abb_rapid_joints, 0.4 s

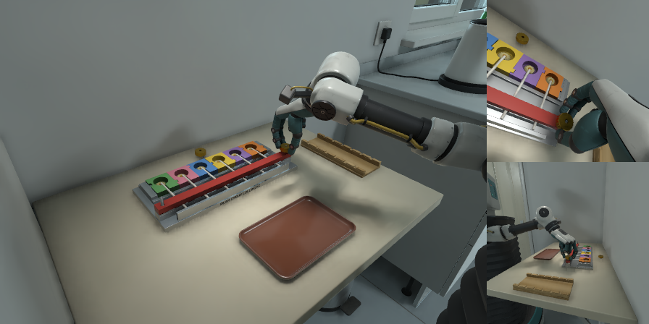R joints 8 15 96 -7 -75 40, 474 -378 59, 0 2 -100, 79 -62 -1, 23, tips 15 28 125, 24 65 125, 6 67 126, -10 41 60, -21 40 54. Torso joints 426. Base. Camera 339 281 425, 30 -80 -53, -93 -36 2
MoveAbsJ [8.2,15.4,96.4,-7.2,-75.2,40.4], vmax, fine, tool0;
g_MoveTo 23.2;
Set_thumb [14.9,27.9,124.9];
Set_index [24.1,65.4,125.5];
Set_middle [6.5,66.6,125.8];
Set_ring [-9.8,41.1,59.7];
Set_little [-21.2,39.9,54.0];
Set_torso [425.7];
Set_base [0.0,0.0,0.0];

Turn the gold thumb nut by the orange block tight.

MoveAbsJ [23.7,5.3,74.0,-32.4,-98.1,88.4], vmax, fine, tool0;
g_MoveTo 8.2;
Set_thumb [16.3,35.0,123.5];
Set_index [23.2,61.3,124.9];
Set_middle [6.4,61.5,124.1];
Set_ring [-9.9,41.7,59.2];
Set_little [-20.9,40.4,53.4];
